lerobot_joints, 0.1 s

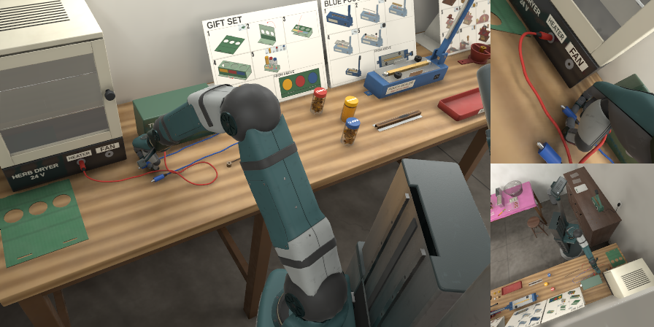R joints 47 32 103 7 -5, 479 -434 -4, -3 -4 -100, 73 -68 0, 3, tips 17 33 105, 18 58 107, 6 44 66. Torso joints 460. Base. Camera 208 396 858, 0 -71 -70, -100 -6 6
{"j1.pos": 47.1, "j2.pos": 32.4, "j3.pos": 103.0, "j4.pos": 7.3, "j5.pos": -5.2, "grip.pos": 3, "thumb_x.pos": 17.5, "thumb_y.pos": 33.4, "thumb_z.pos": 105.5, "index_x.pos": 18.4, "index_y.pos": 58.0, "index_z.pos": 107.2, "middle_x.pos": 6.2, "middle_y.pos": 43.8, "middle_z.pos": 65.6, "t1.pos": 459.7, "forward.pos": 0.0, "left.pos": 0.0, "turn_left.pos": 0.0}

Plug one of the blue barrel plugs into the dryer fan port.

{"j1.pos": 46.5, "j2.pos": 32.1, "j3.pos": 104.1, "j4.pos": 6.2, "j5.pos": 5.1, "grip.pos": 3, "thumb_x.pos": 17.5, "thumb_y.pos": 32.6, "thumb_z.pos": 105.4, "index_x.pos": 18.5, "index_y.pos": 57.9, "index_z.pos": 107.8, "middle_x.pos": 6.2, "middle_y.pos": 43.8, "middle_z.pos": 69.6, "t1.pos": 459.6, "forward.pos": 0.0, "left.pos": 0.0, "turn_left.pos": 0.0}
